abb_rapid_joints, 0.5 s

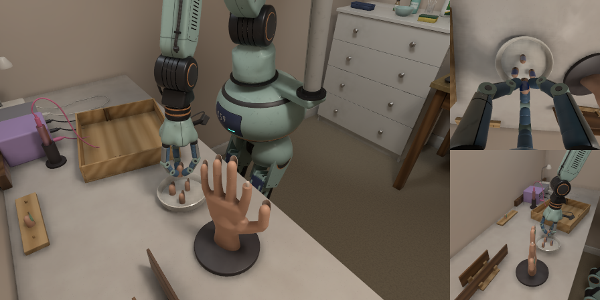R joints -26 28 125 -10 14 -39, 374 187 94, 12 6 -99, 28 96 9, 11, tips 0 -15 146, 12 7 146, -10 6 145. Torso joints 308. Base. Camera 610 724 579, -47 -66 -59, -81 58 -1
MoveAbsJ [-25.9,28.0,125.4,-9.5,14.4,-39.0], vmax, fine, tool0;
g_MoveTo 11.4;
Set_thumb [0.0,-15.4,146.0];
Set_index [12.3,6.9,146.3];
Set_middle [-10.0,5.8,145.4];
Set_torso [307.6];
Set_base [0.0,0.0,0.0];

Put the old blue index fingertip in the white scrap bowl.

MoveAbsJ [-25.4,38.4,118.5,-9.0,14.8,-39.9], vmax, fine, tool0;
g_MoveTo 0.0;
Set_thumb [0.0,-1.1,138.9];
Set_index [-5.1,-6.0,134.1];
Set_middle [7.0,-1.5,135.3];
Set_base [0.1,0.0,0.0];
